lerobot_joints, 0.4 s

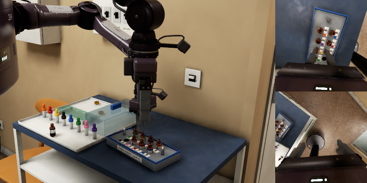R joints 135 33 -130 99 -72 34 148, 505 -202 355, 0 0 -100, 0 -100 0, 110. L joints 91 37 -117 81 -61 5 92, 542 228 102, 3 -3 -100, -68 -73 1, 33. Torso joints 893. Base. Camera 452 -897 620, 6 95 -31, 100 -5 2
{"right_j1.pos": 135.1, "right_j2.pos": 32.7, "right_j3.pos": -130.2, "right_j4.pos": 98.8, "right_j5.pos": -72.0, "right_j6.pos": 34.2, "right_j7.pos": 148.3, "right_grip.pos": 100, "left_j1.pos": 91.5, "left_j2.pos": 37.3, "left_j3.pos": -117.5, "left_j4.pos": 81.2, "left_j5.pos": -61.1, "left_j6.pos": 5.2, "left_j7.pos": 92.1, "left_grip.pos": 30, "t1.pos": 893.3, "forward.pos": 0.0, "left.pos": 0.0, "turn_left.pos": 0.0}

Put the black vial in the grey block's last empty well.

{"right_j1.pos": 135.0, "right_j2.pos": 32.6, "right_j3.pos": -130.3, "right_j4.pos": 98.6, "right_j5.pos": -72.0, "right_j6.pos": 34.3, "right_j7.pos": 148.2, "right_grip.pos": 100, "left_j1.pos": 94.9, "left_j2.pos": 58.0, "left_j3.pos": -118.3, "left_j4.pos": 106.1, "left_j5.pos": -59.4, "left_j6.pos": -3.0, "left_j7.pos": 89.5, "left_grip.pos": 30, "t1.pos": 893.3, "forward.pos": -0.1, "left.pos": 0.0, "turn_left.pos": 0.0}
